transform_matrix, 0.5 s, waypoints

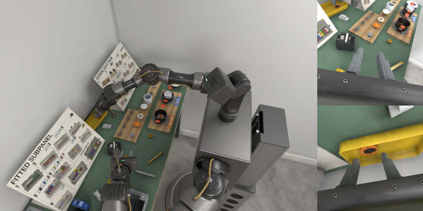R 790 -128 27, 57 -6 -82, 10 99 0, 47. L 450 146 160, 30 -78 -54, -93 -36 0, 30. Base. Camera 148 536 1024, 21 -63 -75, -95 -30 -2
right matrix: -0.813 0.104 0.572 0.790 0.087 0.995 -0.057 -0.128 -0.575 0.003 -0.818 0.027; gripper: 0.047
left matrix: 0.197 -0.932 0.303 0.450 -0.508 -0.361 -0.782 0.146 0.839 0.000 -0.544 0.160; gripper: 0.030
base: 0.000 0.000 0.000

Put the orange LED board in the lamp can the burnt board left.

right matrix: -0.763 0.496 0.414 0.755 0.489 0.862 -0.132 -0.130 -0.423 0.102 -0.900 0.092
left matrix: 0.196 -0.932 0.303 0.450 -0.508 -0.361 -0.782 0.146 0.839 -0.001 -0.545 0.160
